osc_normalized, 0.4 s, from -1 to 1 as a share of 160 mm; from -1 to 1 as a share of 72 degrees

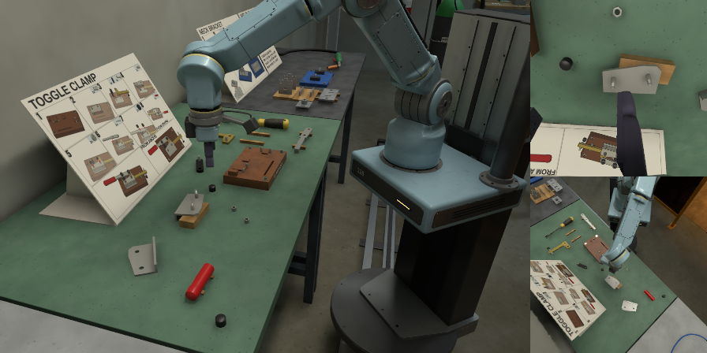R 632 19 975, -1 -1 -100, 32 95 -1, 72. Base. Camera 823 767 1363, -34 -80 -49, -92 39 1

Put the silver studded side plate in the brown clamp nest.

[0.265, 0.063, -0.235, -0.002, 0.002, -0.052, -1.00, 0.000, 0.000, 0.000]
